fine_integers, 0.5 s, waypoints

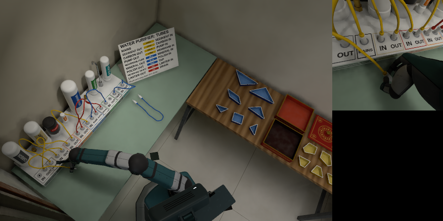R 508 464 23, -38 44 -82, 79 -32 -53, 3, tips 18 34 106, 18 58 108, 6 45 63. Base. Camera -12 351 1580, 32 -33 -89, -56 -82 11
50827,46379,2305,-21504,-13362,1258,287,1825,3390,10568,1819,5847,10818,644,4508,6255,0,0,0

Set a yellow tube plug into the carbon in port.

49569,45910,4489,-21428,-13501,1301,0,1838,3870,10350,2002,5056,10336,644,4511,6244,-2,0,7
